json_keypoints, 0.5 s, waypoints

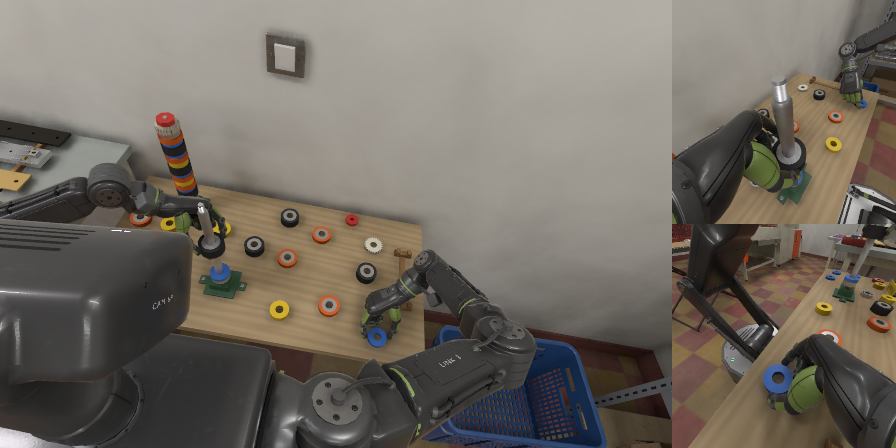R 314 -352 14, -50 -6 -86, -13 99 0, 31, tips 16 14 125, 16 77 126, 6 44 74, -10 40 66, -21 40 59. L 393 72 197, -30 -40 -87, -81 59 1, 32, tips 16 -14 124, 15 -78 126, 6 -45 62, -10 -43 56, -22 -42 51. Base. Camera -17 -174 868, 61 -3 -79, 11 -99 13
{"right": {"points": [373.9, -344.2, 118.1, 317.3, -377.1, 14.3, 310.8, -326.2, 14.5], "thumb": [16.3, 14.0, 124.6], "index": [15.5, 77.1, 125.8], "middle": [6.2, 43.5, 74.4], "ring": [-10.2, 40.1, 66.1], "little": [-21.4, 39.6, 59.2]}, "left": {"points": [429.3, 119.9, 301.1, 372.2, 87.3, 197.4, 414.4, 56.4, 197.1], "thumb": [15.6, -14.0, 124.2], "index": [15.0, -77.9, 125.5], "middle": [6.4, -44.6, 62.5], "ring": [-10.3, -43.0, 55.6], "little": [-22.0, -42.0, 51.1]}, "base": [0.0, 0.0, 0.000]}

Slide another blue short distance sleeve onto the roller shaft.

{"right": {"points": [372.9, -344.5, 115.9, 315.1, -368.9, 12.3, 310.8, -335.2, 12.3], "thumb": [15.4, 23.5, 123.2], "index": [15.6, 66.5, 123.5], "middle": [6.2, 43.5, 72.4], "ring": [-10.2, 40.1, 64.1], "little": [-21.3, 39.6, 58.2]}, "left": {"points": [424.2, 123.9, 203.9, 377.1, 81.9, 100.1, 408.9, 63.0, 100.0], "thumb": [16.7, -29.0, 122.2], "index": [16.3, -63.9, 123.4], "middle": [6.4, -44.6, 62.4], "ring": [-10.6, -42.4, 55.8], "little": [-21.6, -42.0, 51.2]}}
